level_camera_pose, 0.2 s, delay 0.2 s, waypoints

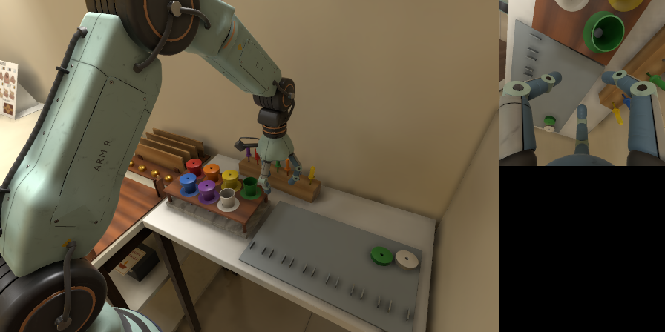R 45 501 602, 1 100 -3, 55 2 84, 68, tips 0 -42 146, 36 21 147, -36 21 147. Base. Camera 644, -3 60 80, 100 5 0
R511625400501600497555502584068t500500500i500500500m500500500 B500500500

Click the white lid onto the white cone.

R544632382502600496556503582067i500501499 B500501500
